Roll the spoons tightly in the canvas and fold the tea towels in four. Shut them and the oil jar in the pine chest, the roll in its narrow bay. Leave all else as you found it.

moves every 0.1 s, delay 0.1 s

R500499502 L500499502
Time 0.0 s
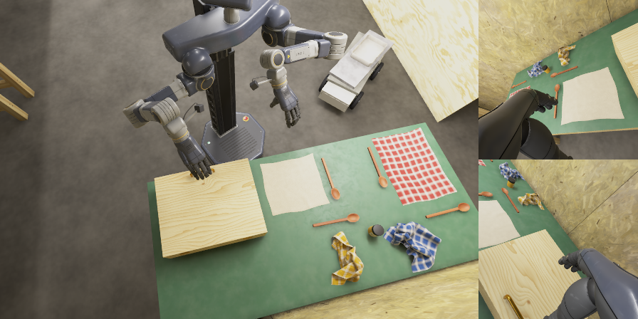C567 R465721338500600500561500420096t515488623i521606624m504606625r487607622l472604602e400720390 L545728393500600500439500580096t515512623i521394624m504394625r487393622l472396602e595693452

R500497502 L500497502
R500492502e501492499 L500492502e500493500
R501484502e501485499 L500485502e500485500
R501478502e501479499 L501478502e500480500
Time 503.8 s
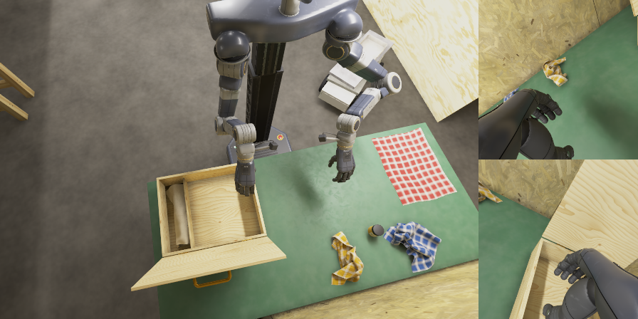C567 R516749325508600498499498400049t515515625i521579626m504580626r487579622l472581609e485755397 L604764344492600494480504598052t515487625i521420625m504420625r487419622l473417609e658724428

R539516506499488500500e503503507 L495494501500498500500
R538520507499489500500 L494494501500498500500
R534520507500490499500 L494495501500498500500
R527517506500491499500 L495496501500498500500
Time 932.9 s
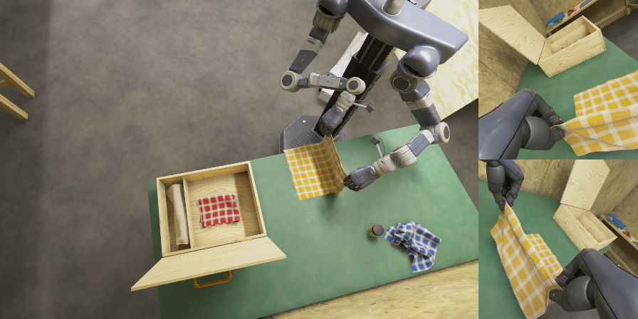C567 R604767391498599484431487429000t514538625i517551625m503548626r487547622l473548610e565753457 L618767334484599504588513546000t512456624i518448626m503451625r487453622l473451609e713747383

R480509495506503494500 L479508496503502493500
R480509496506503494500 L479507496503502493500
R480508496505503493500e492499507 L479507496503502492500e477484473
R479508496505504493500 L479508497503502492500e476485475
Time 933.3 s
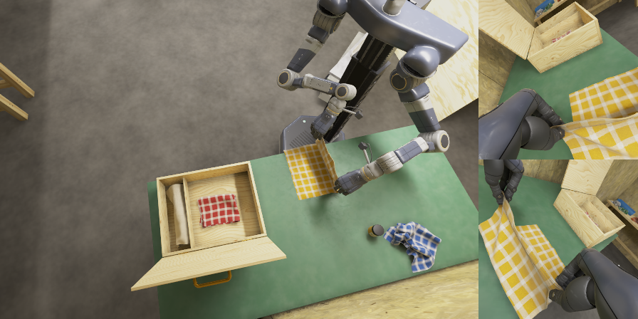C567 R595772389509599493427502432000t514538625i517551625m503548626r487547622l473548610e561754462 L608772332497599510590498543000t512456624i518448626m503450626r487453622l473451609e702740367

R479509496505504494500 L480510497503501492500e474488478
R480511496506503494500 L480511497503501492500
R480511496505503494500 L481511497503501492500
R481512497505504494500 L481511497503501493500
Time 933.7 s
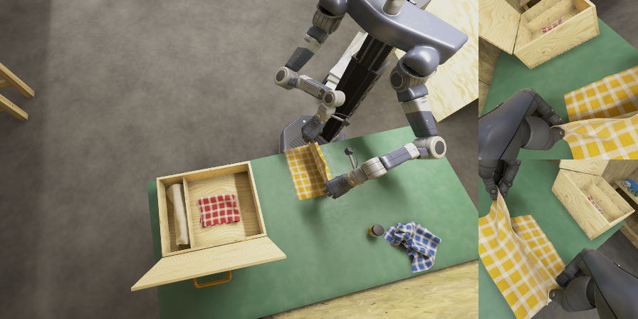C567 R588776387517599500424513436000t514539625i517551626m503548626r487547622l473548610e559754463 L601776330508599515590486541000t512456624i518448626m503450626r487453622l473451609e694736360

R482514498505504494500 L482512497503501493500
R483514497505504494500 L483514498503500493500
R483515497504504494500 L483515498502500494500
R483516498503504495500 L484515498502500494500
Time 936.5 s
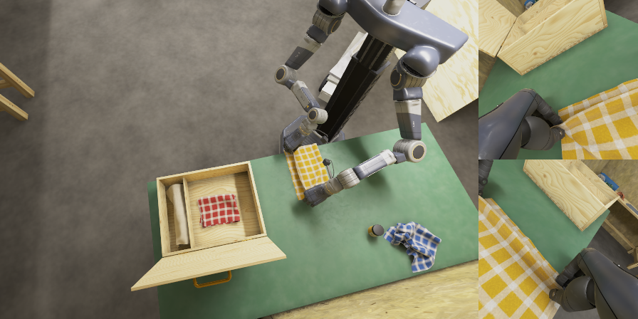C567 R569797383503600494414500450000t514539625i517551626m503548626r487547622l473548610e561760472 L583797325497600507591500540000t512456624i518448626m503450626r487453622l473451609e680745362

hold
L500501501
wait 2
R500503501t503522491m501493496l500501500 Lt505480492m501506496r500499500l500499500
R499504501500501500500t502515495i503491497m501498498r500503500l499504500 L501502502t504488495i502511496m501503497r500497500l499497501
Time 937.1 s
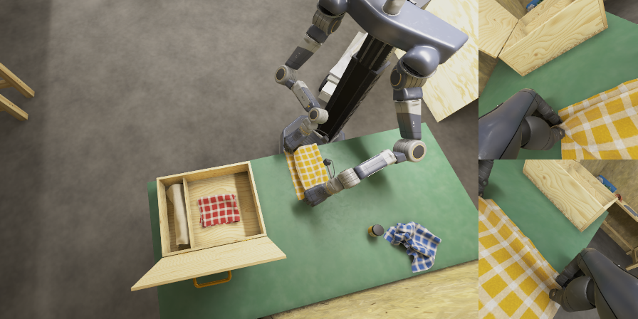C567 R568797383503600494414499450000t514539625i517551626m503548626r487547622l473548610e561760472 L583797325497600507591500540000t512456624i518448626m503450626r487453622l473451609e680745362

R500504502500501501500t501502498i504502499m501507499r500509500l499508500 L501502502499500500500t503502499i503499499m501495499r500491500l499492500
Rt500500499i503502500r500508500 L501503501499500501500t503504500m501496499r500493500l500494500
R500502501499500501500t499493500i502510499m500513500r500511500l500509500 L500502501499500502500t503512501i502490499m500490499r501491500l500491500e502500501
R498502500499500502500t499495501i501506499m500507501r500505500l500505500 L499500501499500502500t503509501i501494499m500494499r500495500
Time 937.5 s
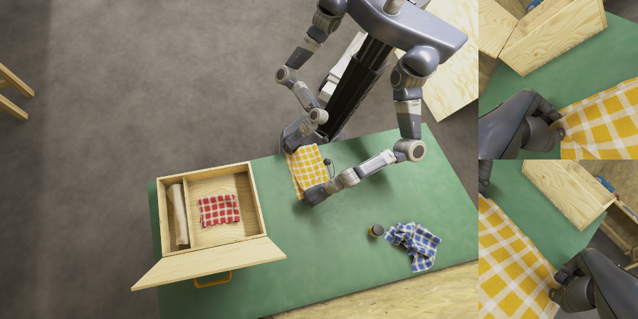C567 R568798383502600493413498450000t516539624i521554626m504553625r487554622l472555610e561761472 L583798325496600506591502540000t513458623i521446626m504446625r487446622l472445609e681746363

R498502501499500503500t500489500i501510499m500508500r500508500l500507500 L498499501499500503500t502515501i501490499m500491500r500491500l500492500
R498502501499500503500i500504500m500503500r500504500l500505500 L498500501498500503500i500496501m500496501r500494500l500494500
R498502501498500503500t499487500i499505501m500506500r500507500l500508500 L498499501498500503500t500514501i500494501m500495501r500493500l500492500
R498501500498500503500t499487500r500505500 L498499500499500503500t500513500i499496500m500495500r500494500l500493500
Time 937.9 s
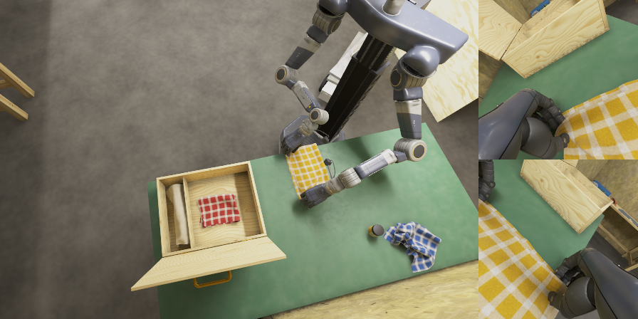C567 R567798382498600491413494450014t516533623i522563625m504562625r487562622l472563610e561761473 L582798325492600504591506540018t516470624i522437625m504437625r488438622l472437609e682747364

R498501500499500503500t499486500i500505500m500506500r500506500l500507500 L498500500499500503500t500512500i500495500m500495500r500494500l500494500
R498501500499500503500t499487501i500505500m500505500r500505500 L498500500498500503500t500510500i500496500m500496500l500496500
R498501501499500502500t499487501i500505500m500505500r500505500l500505500 L498500500498500503500t500509500i500496500m500496500r500496500l500496500
R498501501499500502500t500487501i500506500m500506500r500506500l500506500 L498500500499500502500t499509500i500494500m500494500r500494500l500494500
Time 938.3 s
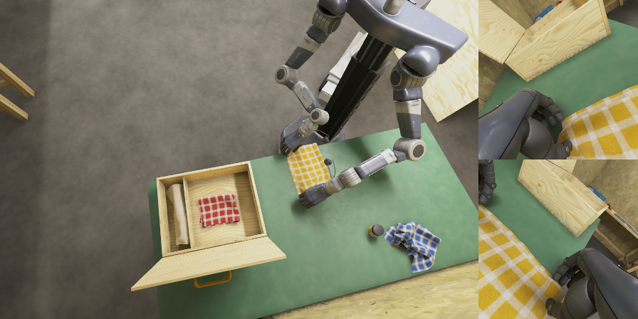C567 R566797381493599488414488451033t515521623i521569626m504569625r487570622l472571610e561761473 L580797325486599501591512540035t516481624i521431625m504431625r488431622l472429609e683748365

R498502501499500502500e497498499 L498500500499500502500
R498502500499500502500t500490500i500504500m500504500r500504500l500504500 L498500499499500502500t499507500i500495500m500495500r500495500l500495500
R498502500 L498500499499500502500t499505501r500498500
R498502500500500501500i500503500m500503500r500503500l500503500 L498500499t499505501i500497500m500497500r500497500l500497500
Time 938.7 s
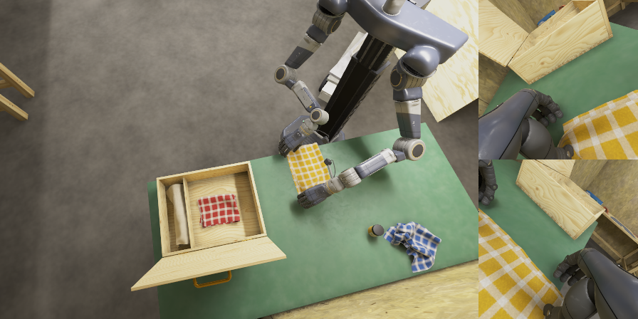C567 R565797381491599486414485451045t515514624i521574626m504574625r487575622l472577610e560760473 L579797324484599500591515540046t516487623i521425625m504426625r488425622l472423609e683749365

R498502500500500502500t500495501 L498500500t499502501
Rt500497501 L498501500499500501500
R499503501t500499501 Lt499499500
Rt500501501 Lt499497500
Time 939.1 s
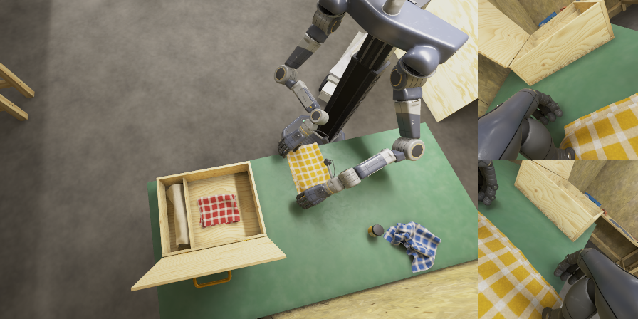C567 R564796380489598486414483451052t515510624i521577626m504577625r487578622l472580610e560760473 L578796324482598499590516540053t516491624i521423625m504423625r488422622l472420609e682749365

Rt500502501 Lt499495500
Rt500503501 L499501500t499495500
Rt500504500 Lt499494500
Rt500505500 Lt499495500
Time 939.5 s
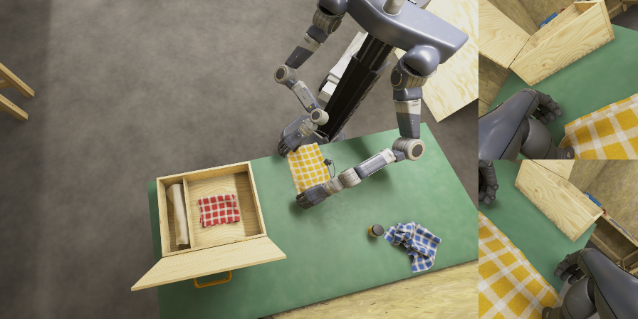C567 R564796380489598486415483451051t515511625i521577626m504577625r487578622l472580610e560760473 L578796324482598499590517540050t515487624i521423625m504423625r488422622l472420609e682749366

Rt500506500 Lt499496500
Rt500505500 Lt499497500
Rt500505500 Lt500498500
Rt500504500
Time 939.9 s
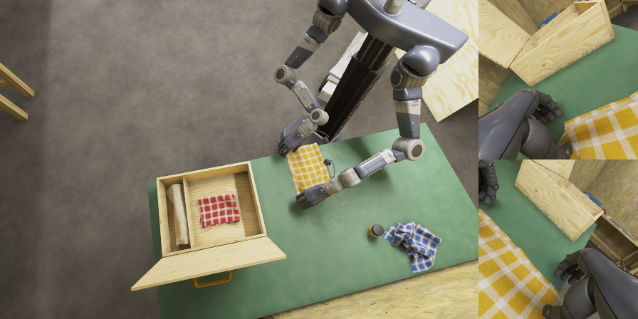C567 R564796380489598486415484451046t515516625i521577626m504577625r487578622l472580610e560760473 L578796323482598499590517540045t514482624i521423625m504423625r488422622l472420609e682749366

Rt500504500
hold
R499502501
R499497501e501495500 L500495501t501500500e500494499
R499489501t500501499e501487500 L500486501e500485499
R500480501t500499500e500480500 L500477501t501501500e500479499
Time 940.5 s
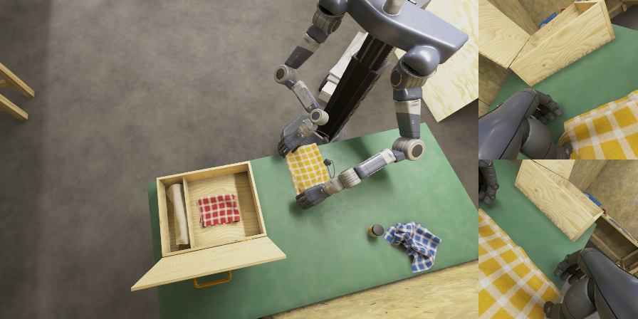C567 R564795380489598486414483451043t515519625i521577626m504577625r487578622l472580610e560758473 L578795323482598499590517540045t515482624i521423625m504423625r488422622l472420609e682746365

R501474502t500498500e499478499 L501473502e499478499
R501474502e499478499 L501474502t500501500e499479499
R500477502t500498500e500479499 L500477501e498479499
R500480501e500479500 L499480501e498479499
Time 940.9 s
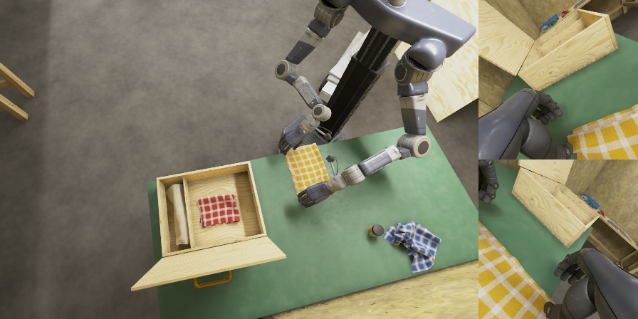C567 R564785380489598486415483451044t515517625i521577626m504577625r487578622l472580610e560748472 L578784323482598499590517540046t515483624i521423625m504423625r488422622l472420609e682737365

R500485501t500499500e501480501 L499485501e498480500
R500493502e501487501 L500492501e498488501
L501498502
hold
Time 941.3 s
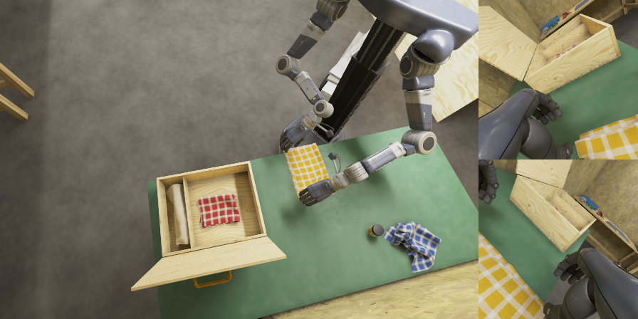C567 R564780380489598486414483451046t515516625i521577626m504577625r487578622l472580610e560743473 L578779323482598499590517540046t515483624i521423625m504423625r488422622l472420609e682732365

hold
hold
R499492503 L499492505
R498486505 L498485509
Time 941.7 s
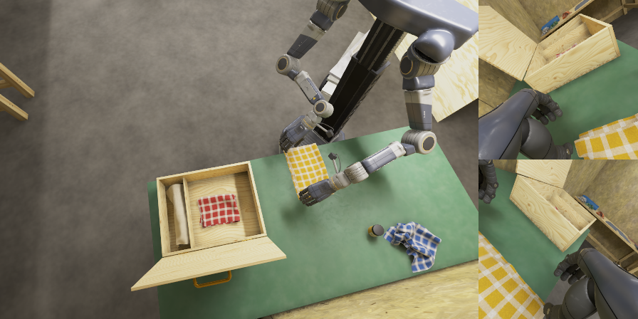C567 R564780380489598486414483451046t515516625i521577626m504577625r487578622l472580610e560743473 L578779323482598499590517540046t515483624i521423625m504423625r488422622l472420609e682732366

R496481509499500500500 L497480514500500501500
R495479512499498501500 L496479520499500502500
R492483514497494504500 L496483526498500504500
R490488515495491507500e492504528 L496488530497501506500e508511513
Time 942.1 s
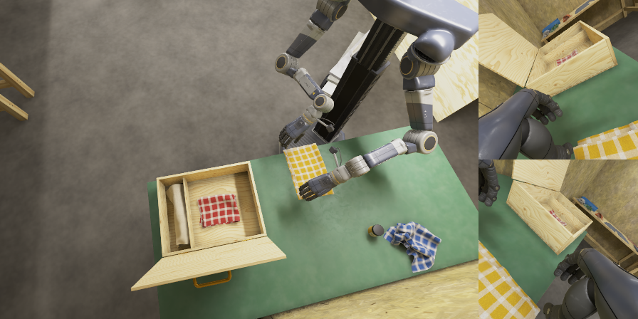C567 R562772384488598484416481449046t515516625i521577626m504577625r487578622l472580610e558744478 L576771330480598498590520539046t515483624i521423625m504423625r488422622l472420609e685733367

R488492516494490507500 L495492533496501507500e508516518
R488495516494489507500 L494495535495501508500e506520524
R487497516494489507500 L494497536495501508500e504523529
R487497516494489507500 L494497536496501508500e503523532
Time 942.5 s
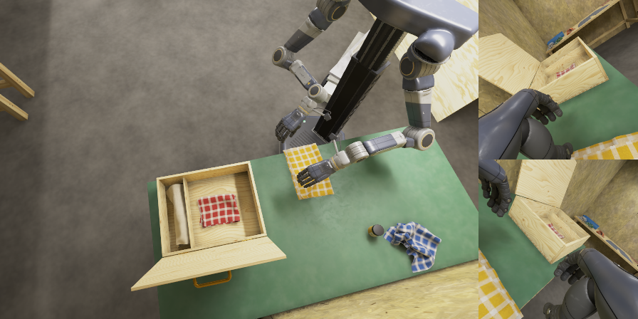C567 R556769390481594473428468439046t515516625i521577626m504577625r487578622l472580610e556746494 L574768344469595492587532537046t515483624i521423625m504423625r488422622l472420609e688742378

R487497517494489507500 L494498536496501508500e501523534
R486497517494489508500 L494498536495501508500e500521537
R486497516494489508500 L494498536496501508500e500519539
R486497516494489507500 L495498536496501508500e500516540
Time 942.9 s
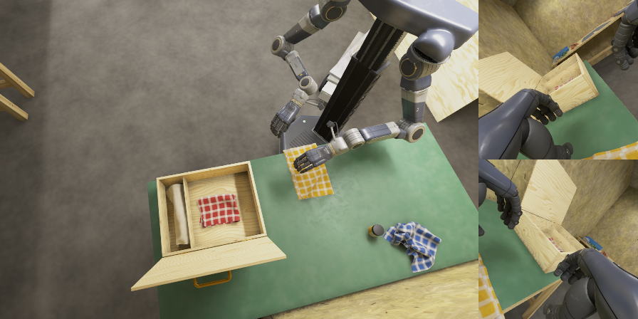C567 R551767395476590463441456432046t515516625i521577626m504577625r487578622l472580610e555746507 L571767357459590487584543534046t515483624i521423625m504423625r488422622l472420609e688749390

R486498517494489507500 L495498536496501508500e501512538
R487498516494490506500 L494498534496500507500e503507528
R489498513496492505500 L495498528496500506500e505502514
R493499509497494504500 L497499520497501505500e505500505
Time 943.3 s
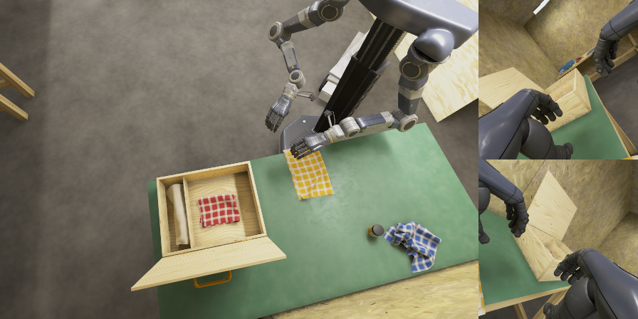C567 R545766402474583451458444429046t515516625i521577626m504577625r487578622l472580610e552739523 L567766372448584481578555530046t515483624i521423625m504423625r488422622l472420609e689754406

R497500504498496502500 L500500511
hold
hold
L501500500
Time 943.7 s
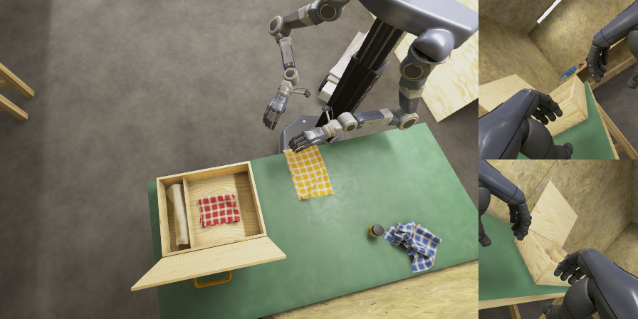C567 R542766404474581447464441428046t515516625i521577626m504577625r487578622l472580610e552737528 L566766377444581480576559528046t515483624i521423625m504423625r488422622l472420609e690754408

R501499501
hold
B499497505
B499490513
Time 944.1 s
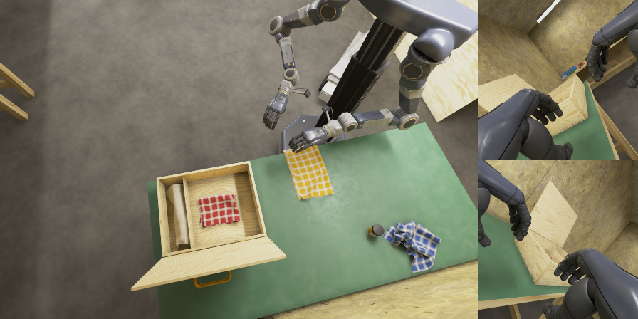C567 R542766404474581447464441428046t515516625i521577626m504577625r487578622l472580610e552737528 L566766377445581480576559528046t515483624i521423625m504423625r488422622l472420609e690754408

B498483523
R499499503500500500500 B498476531
B497469540
B497463548
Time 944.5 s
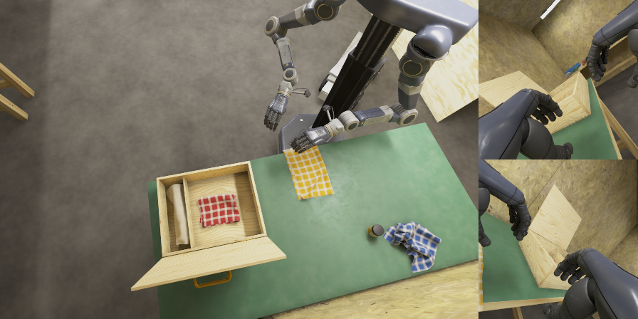C567 R544766402477581445469441426046t515516625i521577626m504577625r487578622l472580610e545737527 L569766377446581477574559533046t515483624i521423625m504423625r488422622l472420609e691754416

B497458555
R500500501 B497453561
B497449568
B497445573
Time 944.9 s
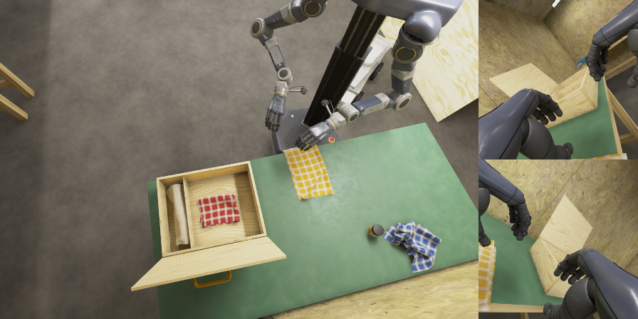C567 R545766401487581442482441421046t515516625i521577626m504577625r487578622l472580610e526737524 L574766380450581468568559544046t515483624i521423625m504423625r488422622l472420609e688754437

B497442576
B496440578
B497439580
B497438581
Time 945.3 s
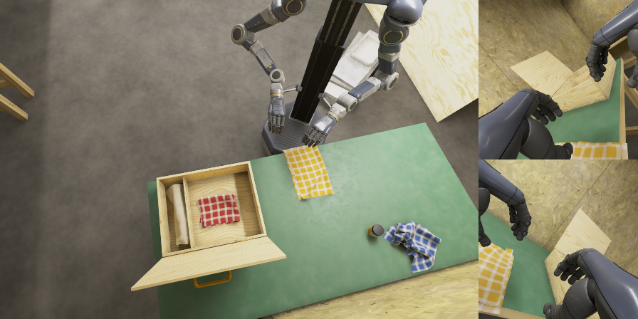C567 R549766398502581441502441419046t515516625i521577626m504577625r487578622l472580610e496737510 L582766385460581456554559560046t515483624i521423625m504423625r488422622l472420609e675754474

B497438581
B497440579
B497442576
B497445572
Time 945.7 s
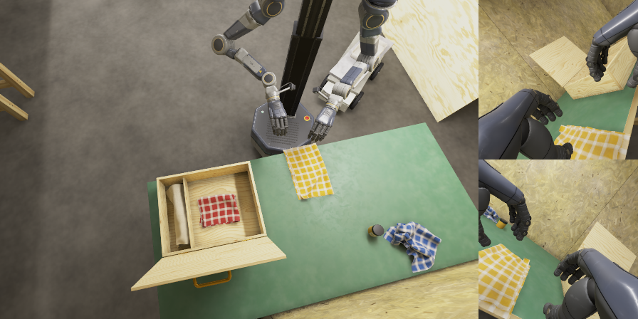C567 R552766396516581443522441422046t515516625i521577626m504577625r487578622l472580610e474737492 L588766392472581448538559571046t515483624i521423625m504423625r488422622l472420609e657754500

B497449568
B497453562
B497458556
B497463548
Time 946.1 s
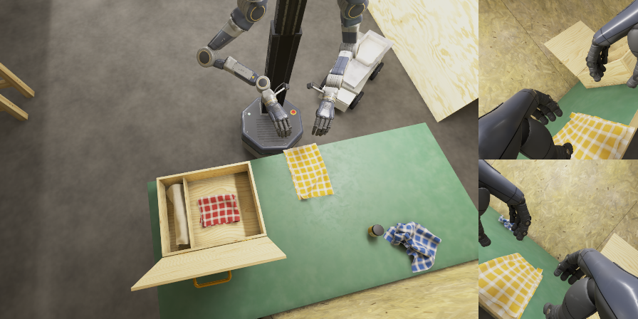C567 R555766395526581447535441427046t515516625i521577626m504577625r487578622l472580610e463737479 L591766397482581444525559577046t515483624i521423625m504423625r488422622l472420609e643754514

B497469540
B497476532
B498483524
B499489514
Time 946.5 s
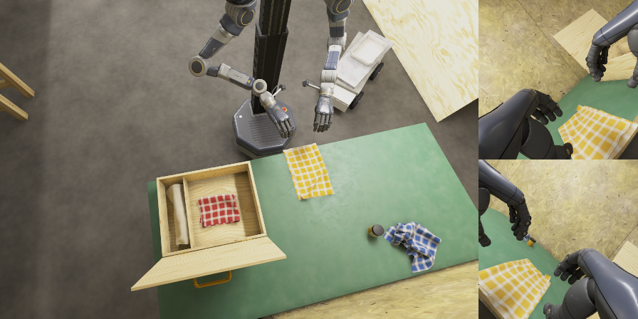C567 R557766395533581451545441433046t515516625i521577626m504577625r487578622l472580610e455737464 L592766402490581442514559580046t515483624i521423625m504423625r488422622l472420609e628754525

hold
hold
hold
hold
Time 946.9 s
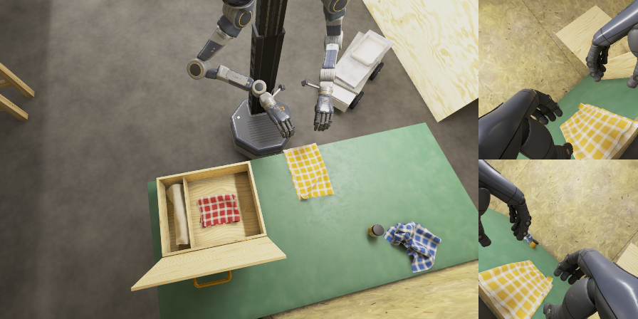C567 R558766395534581452546441434046t515516625i521577626m504577625r487578622l472580610e454737464 L593766403491581442513559580046t515483624i521423625m504423625r488422622l472420609e626754526

hold
hold
R502512499 L502512500r500501500e504499500
R506524497500499500500t500501500i500499500m500499500r500499500l500499500 L505524498500499500500t500499500i500501500m500501500l501501500e507498499
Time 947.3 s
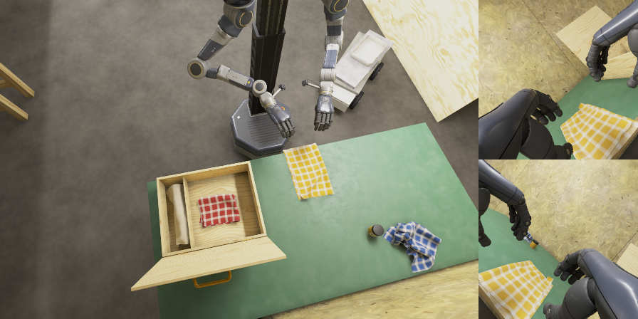C567 R558766395534581452546441434046t515516625i521577626m504577625r487578622l472580610e454737464 L593766403491581442513559580046t515483624i521423625m504423625r488422622l472420609e626754526

R508528496 L506529497t499500500e506498499
R508528496500498500500 L505528498500499500500t500499500e502499499
R507528496 L505528498e496501500
R506527496500499500500 L505527498500499500500e490503500
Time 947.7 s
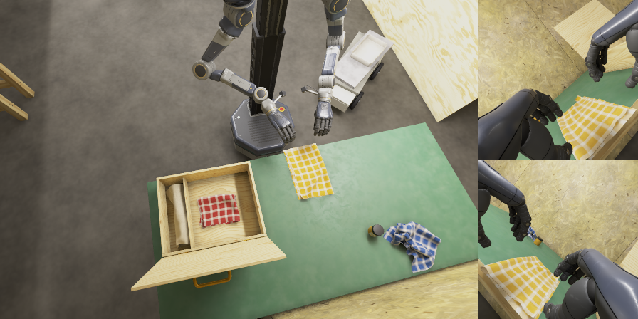C567 R561779393535581453547441435044t515517625i521576626m504576625r487577622l472579610e462745469 L595779401492581442511559580044t515483624i521423625m504424625r488423622l473421609e628754526

R504524498 L503525499e488504500
R501521500 L501522500e489504499
R500520500 L500520500e490504499
R499520500 L500519500e489503498
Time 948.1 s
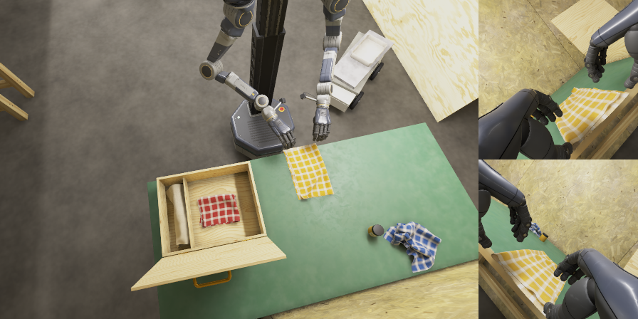C567 R563790391535581453548441435044t515517625i521576626m504576625r487577622l472579610e469751477 L597790400492581442511559580044t515482624i521424625m504424625r488423622l473421609e623756526

R499520500 L500519500e489503498
R500518499 L501519500e490503497
R501512497 L501512498e494502495
R502505496t500502500i500499500 L501505495t500499500r500501500l500501500e498501493
